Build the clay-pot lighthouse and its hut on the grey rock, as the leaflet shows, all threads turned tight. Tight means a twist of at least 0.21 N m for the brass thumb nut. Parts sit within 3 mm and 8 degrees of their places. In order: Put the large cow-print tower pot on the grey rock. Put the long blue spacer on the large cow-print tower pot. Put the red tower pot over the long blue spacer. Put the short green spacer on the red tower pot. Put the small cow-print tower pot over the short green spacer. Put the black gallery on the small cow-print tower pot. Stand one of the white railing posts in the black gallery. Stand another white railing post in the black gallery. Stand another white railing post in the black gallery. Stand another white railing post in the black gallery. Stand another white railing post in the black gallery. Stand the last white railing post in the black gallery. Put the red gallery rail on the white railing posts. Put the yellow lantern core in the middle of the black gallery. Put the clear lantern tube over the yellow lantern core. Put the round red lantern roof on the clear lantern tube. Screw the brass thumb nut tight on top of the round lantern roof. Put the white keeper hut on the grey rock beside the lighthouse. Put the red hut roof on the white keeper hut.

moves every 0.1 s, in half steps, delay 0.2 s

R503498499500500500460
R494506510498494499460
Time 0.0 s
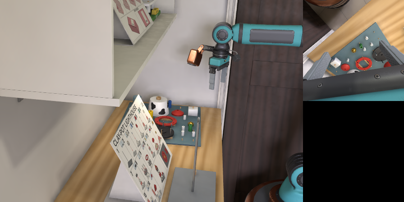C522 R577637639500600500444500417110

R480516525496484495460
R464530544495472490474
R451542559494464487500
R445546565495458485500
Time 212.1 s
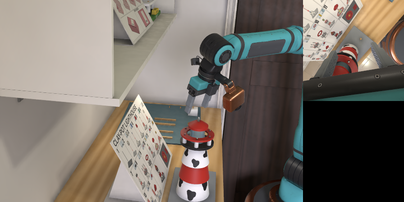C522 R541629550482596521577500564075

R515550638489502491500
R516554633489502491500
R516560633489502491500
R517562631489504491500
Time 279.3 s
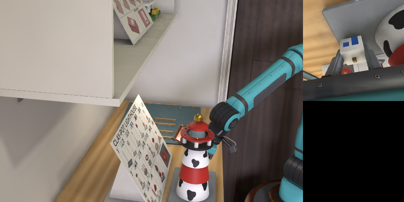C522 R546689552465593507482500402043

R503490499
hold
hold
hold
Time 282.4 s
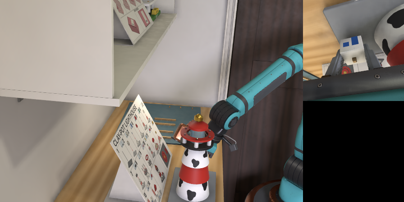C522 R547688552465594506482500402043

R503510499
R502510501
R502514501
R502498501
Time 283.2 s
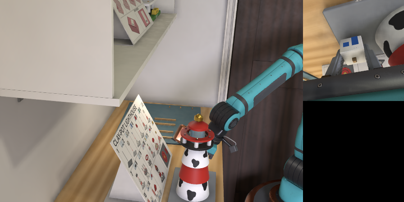C522 R547689552465593506482500402043

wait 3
R502500501
R502504501
R502508501
R502512501
R502516501
R502498501
hold
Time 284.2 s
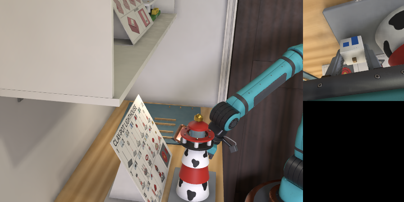C522 R547689552464593506482500402043

hold
hold
hold
hold
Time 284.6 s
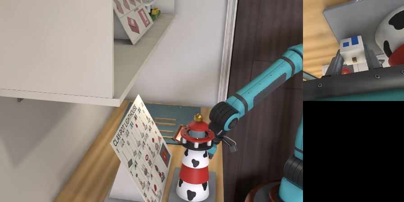C522 R547689552465594506482500402043

R503492502
R503486502
hold
R503490499
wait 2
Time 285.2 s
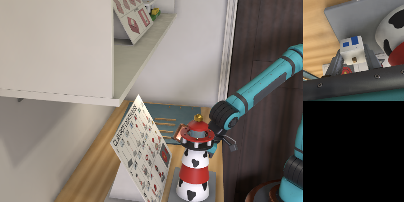C522 R547688552465594506482500402043

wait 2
R501496498
R502498497
R502502497
R504506498
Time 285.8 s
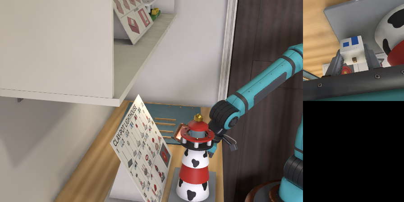C522 R547688552465594506482500402043

R503508499
R503510499
R502510501
R502496501
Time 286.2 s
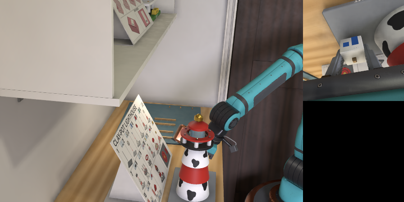C522 R547689551465594506482500402043

hold
hold
hold
hold
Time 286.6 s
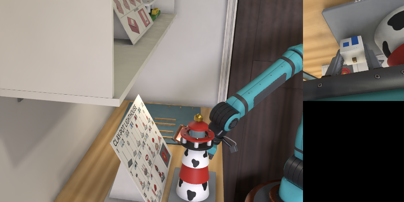C522 R547689551465594506482500402043

hold
R503492499
R503488499
R503486499
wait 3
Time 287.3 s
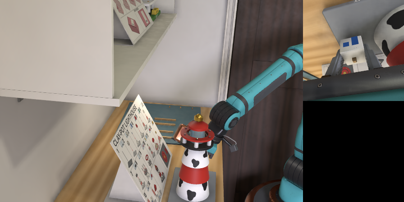C522 R547688551465594506482500402043

hold
R501498503
R498498503500500504500
R498500503501502505500
R499502502
hold
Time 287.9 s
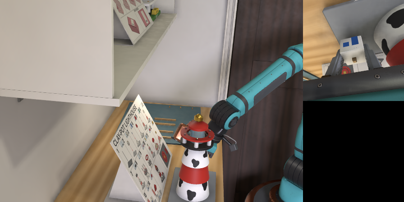C522 R546688551465593506482500402043

R502504501
R502504501
R502508501
R502510501
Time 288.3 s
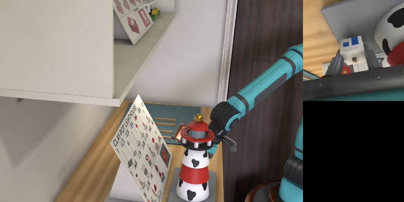C522 R546689551463593507481500402043

R502510501
R502510501
R502510501
R502510501
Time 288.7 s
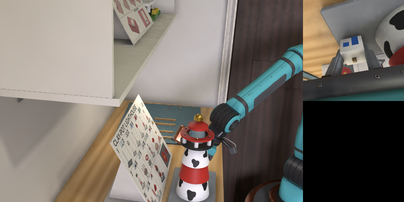C522 R546691552463593507481500402043

R503510499
R503508499
hold
hold
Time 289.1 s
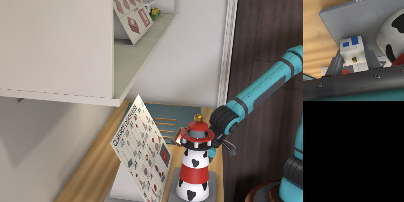C522 R546693552463593507481500402043

hold
hold
hold
R502498501500500500516
hold
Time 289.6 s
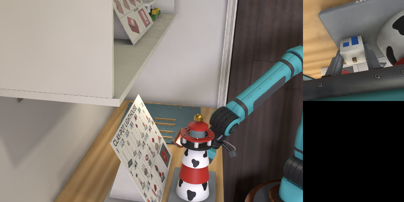C522 R546693552463593507481500402043

hold
hold
R503484499
R503458499
R501428505498504499500
